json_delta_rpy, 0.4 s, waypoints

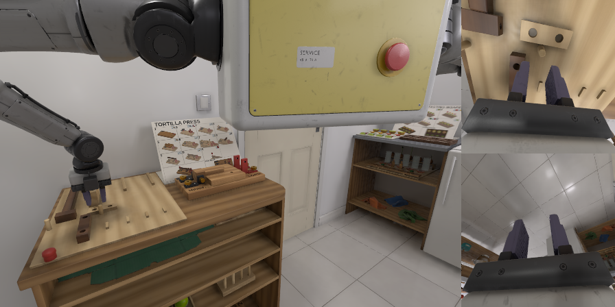R 390 -381 277, 1 0 -100, 100 -6 1, 35. L 292 515 80, 19 8 -98, 37 -93 0, 28. Base. Camera -349 197 367, 95 -15 -26, -16 -99 -2

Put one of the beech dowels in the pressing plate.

{"right": {"position": {"x": 0.0, "y": 0.1, "z": 0.0}}, "left": {"position": {"x": -36.9, "y": 123.2, "z": -2.9}, "rotation": {"roll": -4.4, "pitch": 11.2, "yaw": -0.3}}, "base": {"forward": 0.0, "left": -0.1, "turn_left": 0.0}}
